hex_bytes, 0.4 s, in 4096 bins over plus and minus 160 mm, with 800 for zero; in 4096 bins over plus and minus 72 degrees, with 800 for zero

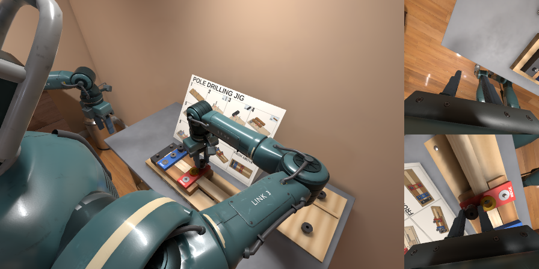R -13 528 454, 1 100 -2, -83 0 -56, 29. L -390 475 587, -1 100 0, 88 0 -47, 47. Base. Camera 618, -2 66 75, 100 2 0

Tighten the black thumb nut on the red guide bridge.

8057FA802804801D29FFF800800800800800800939800800800
